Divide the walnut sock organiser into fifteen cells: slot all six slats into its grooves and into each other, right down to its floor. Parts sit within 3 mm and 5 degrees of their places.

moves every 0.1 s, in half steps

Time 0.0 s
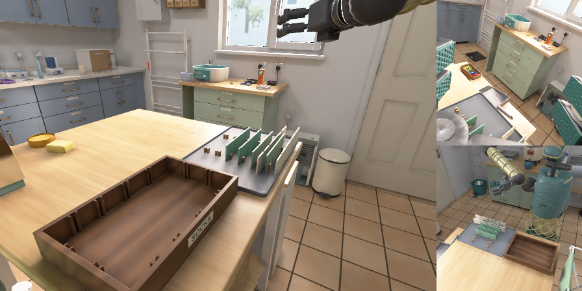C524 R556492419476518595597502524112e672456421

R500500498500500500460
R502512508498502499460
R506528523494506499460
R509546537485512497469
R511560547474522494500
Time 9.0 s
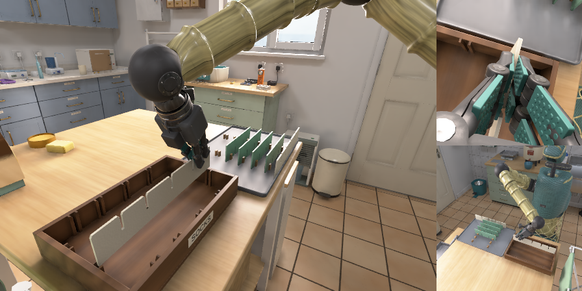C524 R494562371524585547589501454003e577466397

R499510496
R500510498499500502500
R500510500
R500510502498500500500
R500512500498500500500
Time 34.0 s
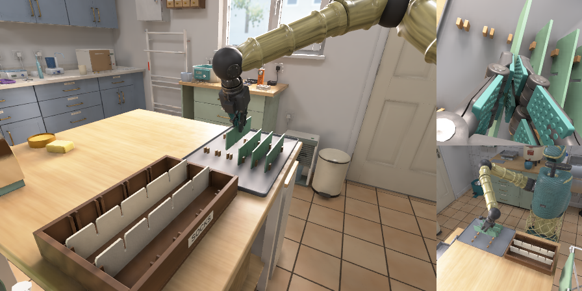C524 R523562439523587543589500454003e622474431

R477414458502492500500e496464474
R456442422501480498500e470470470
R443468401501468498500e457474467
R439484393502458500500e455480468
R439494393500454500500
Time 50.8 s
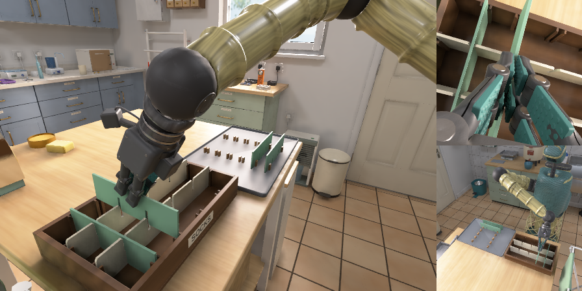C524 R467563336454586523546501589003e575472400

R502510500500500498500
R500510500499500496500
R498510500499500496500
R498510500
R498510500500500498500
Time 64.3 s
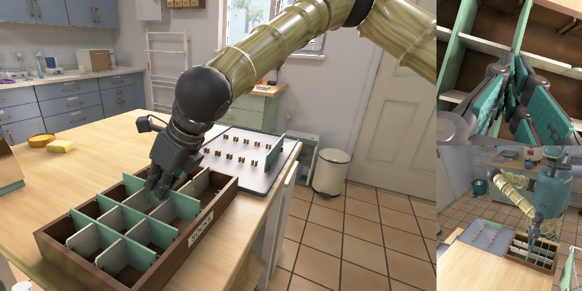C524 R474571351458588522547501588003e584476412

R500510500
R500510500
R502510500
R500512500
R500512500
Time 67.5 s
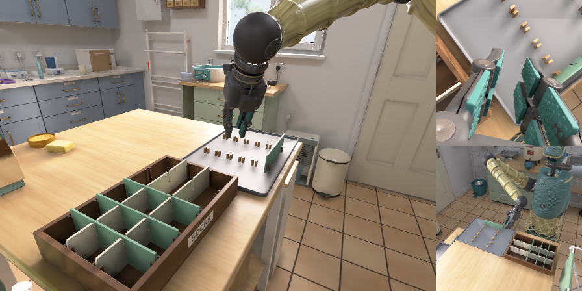C524 R517550393492589545599501515024e621461421

R585500580500554498500
R585502580500556498500
R585502578501554498500
R582500577501552498500e561512522
R577500570500544498500e559518523
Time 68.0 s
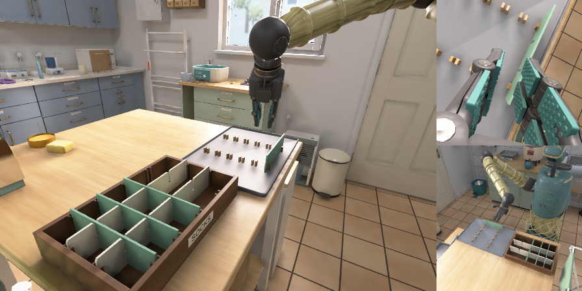C524 R540550414515589542594501466024e639462427

R567502562500534498500e556516519
R551502547501522498500e545514514
R535500535501510498500
R519500520
R508500506
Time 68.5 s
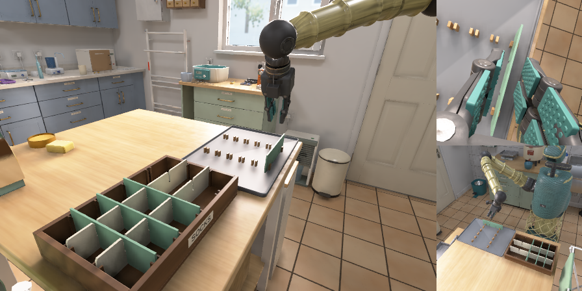C524 R551551425521589540589500454024e651466431

hold
hold
R500500500500502500500
R500502500
R503518497
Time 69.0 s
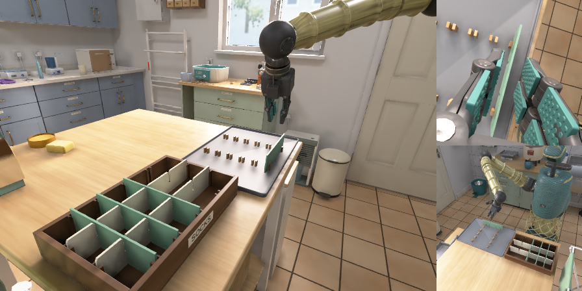C524 R551551425521589540588500453024e651466431

R507540494
R507562494
R507576496
R505576497
R501564498e481526515
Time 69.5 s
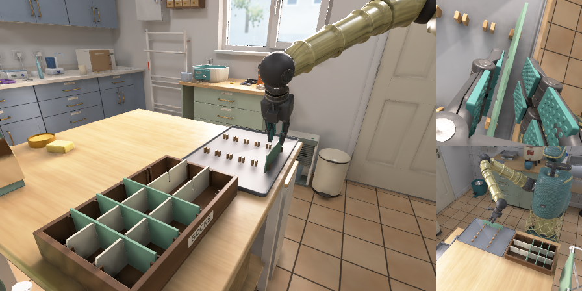C524 R552569424521589540588500453024e647470434

R500546498e484522512
R500530498e490514509
R500516498
R500506498
R500502500
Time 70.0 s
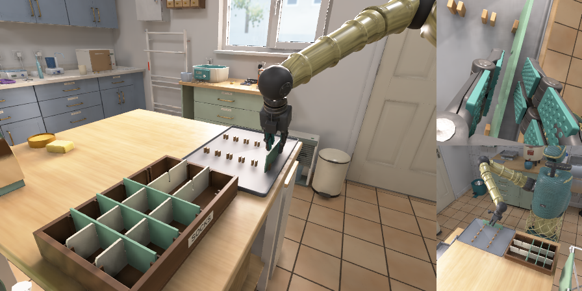C524 R552575423521589540589500453024e644474436

R500500500500500500476
hold
hold
hold
hold
hold
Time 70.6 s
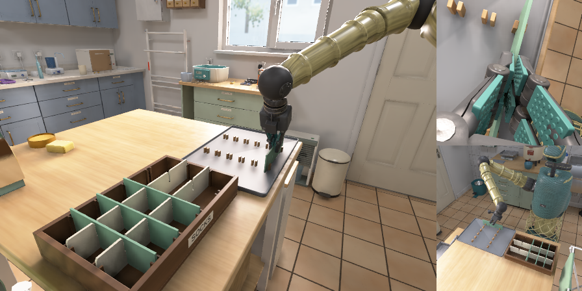C524 R552576424521589540589500453003e644474436

R500474498
R500444498
R499412496
R491398490502496500500
R462416470502480500500e490468476
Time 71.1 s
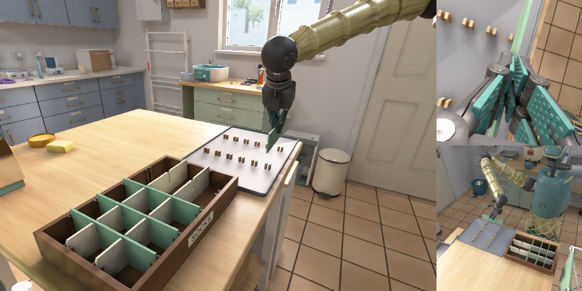C524 R551556422519589541590501456003e649467432

R431448447502464500500
R419474439502452500500
R419486439502446500500
R424494440500446500500
R423498438500446502500e455502492
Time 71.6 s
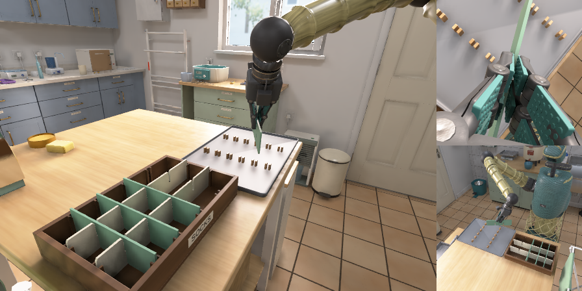C524 R530550406500589547600500501003e635461426

R421500439500444502500
R421502439500444502500
R421502439499444502500
R421502439499444502500
R423500438500444502500
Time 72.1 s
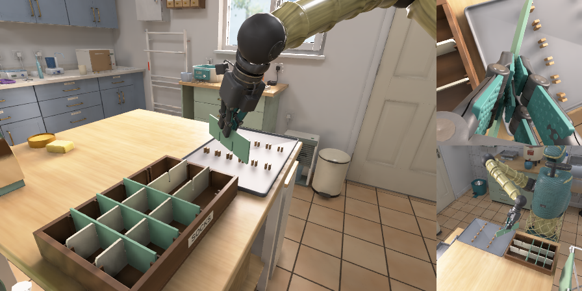C524 R508550389476588541586500551003e623463423

R423502438500444502500
R423504436499444502500
R424508440499446502500
R429510445499454502500e453530503
R438514449499462502500
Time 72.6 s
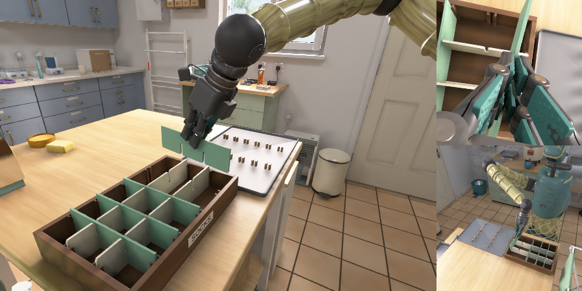C524 R489552373460588525554500584003e610467422

R456522463499476502500
R472522476500488502500
R485514489
R495506497
hold
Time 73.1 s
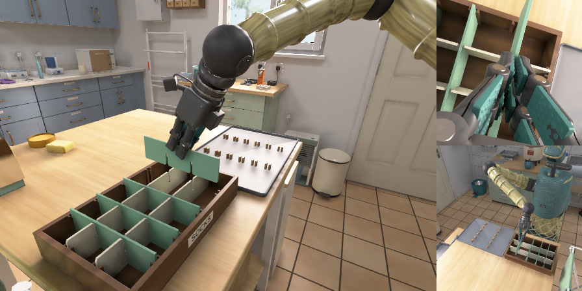C524 R483555368457588522546501589003e603470421

hold
hold
R500504498
R501510498
R502512500
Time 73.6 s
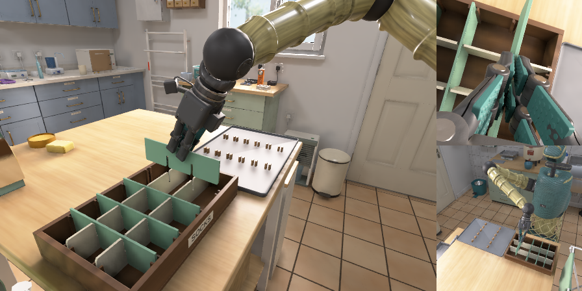C524 R483557368457588522546501589003e603471421

R500510500
R500510498
R500510498
R500510500
R500510500
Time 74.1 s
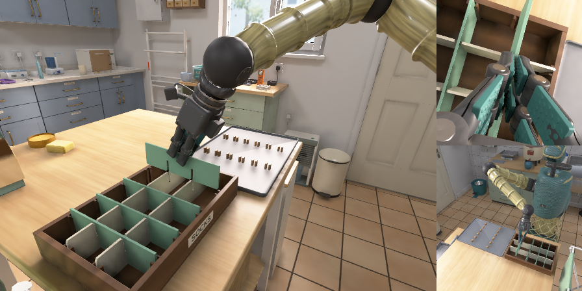C524 R483560368457588522547501589003e602472421

R500510500
R500510498
R500510498
R502510500
R504510499
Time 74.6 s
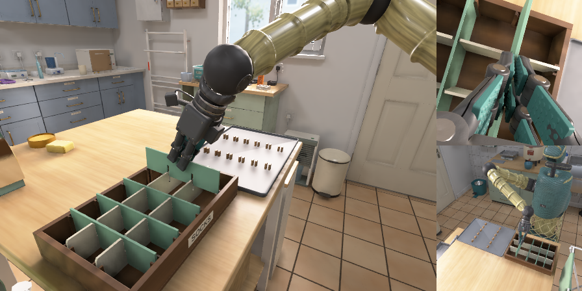C524 R484563368457588522546501589003e601473421

R502508500
R500508500500500498500
R498510500
R498512500500500498500
R498512500497500497500
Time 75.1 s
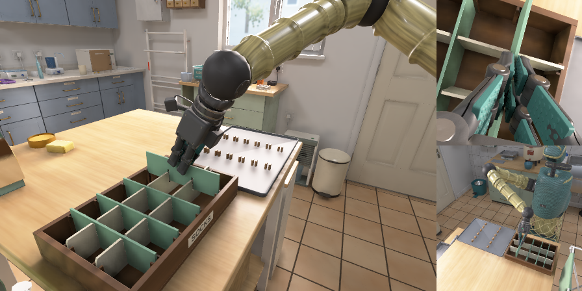C524 R483566368459589521547501588003e600474422

R498510500
R500510500
R500510498
R500510500
R500510500
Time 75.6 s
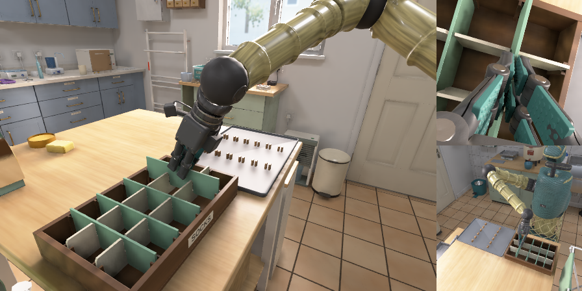C524 R483569368459589520547501588003e599476422

R500510500
R500510500
R500512498
R500512498
R500510500
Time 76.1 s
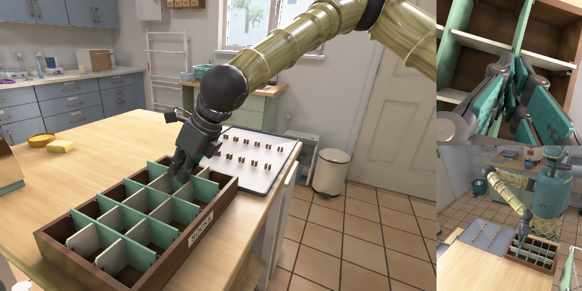C524 R483572368459589520547501588003e598477422

R500510500
R502510500
R500512500
R500512500
R500512500
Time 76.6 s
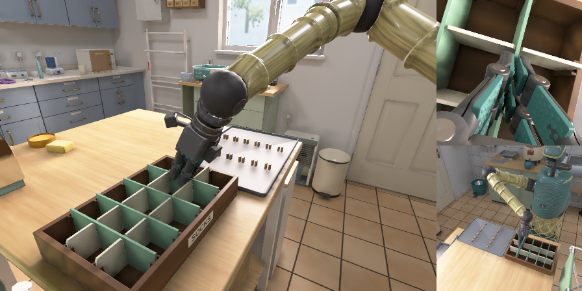C524 R483574368459589520547501589003e597478423

R500512500
R500500500
hold
hold
hold
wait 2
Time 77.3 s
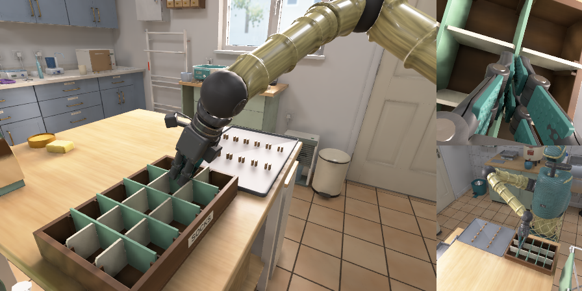C524 R483574368459589520546501589003e597478422

R500500500500500498518
hold
hold
hold
hold
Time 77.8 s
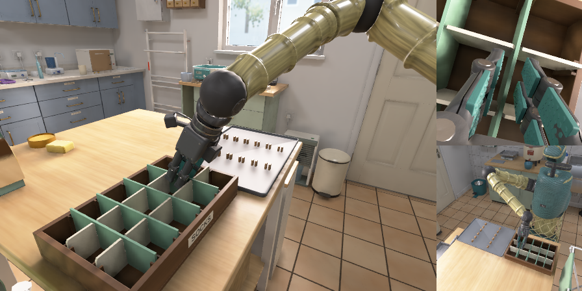C524 R483574368460589520547501589024e597478422

R501484498
R501464498
R501438498
R500418498
R501408496
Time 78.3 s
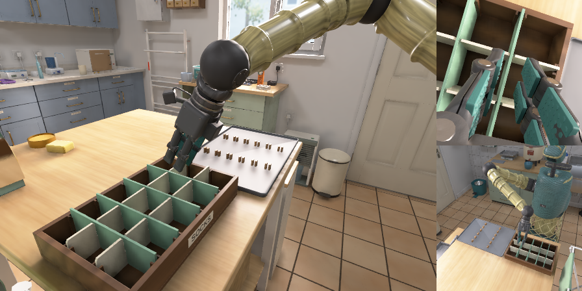C524 R483559368460589520547501588024e601473421

R506406492
R512408483
R518412473
R522428464
R526448457e513474487
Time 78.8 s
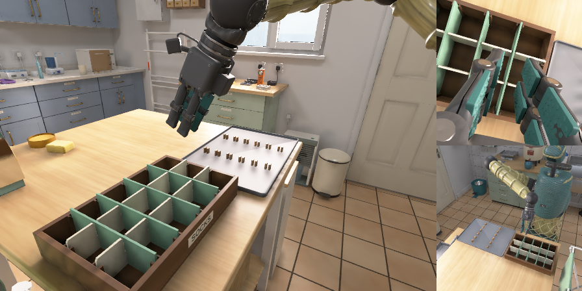C524 R488537361459589520546501589024e608462417

R525470459
R521488468
R514498480
hold
R500500498
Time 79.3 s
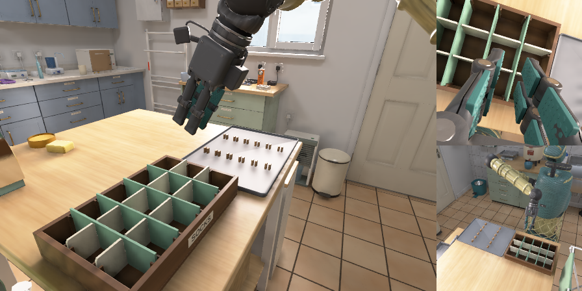C524 R492534355460589520547501588024e609459415

hold
hold
hold
hold
hold
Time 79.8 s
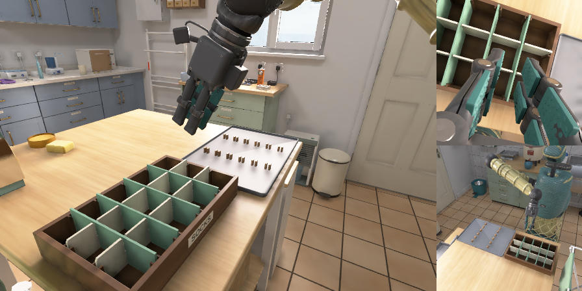C524 R492534355460589520547501589024e609459415

hold
hold
hold
hold
hold
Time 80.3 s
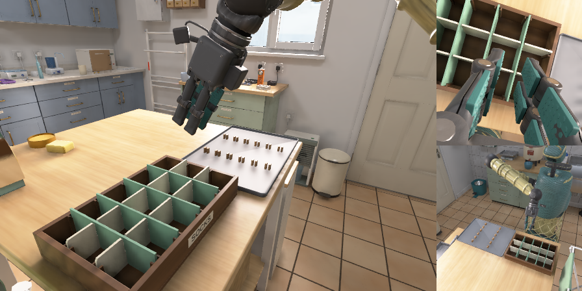C524 R492534355460589520547501589024e609459415

done
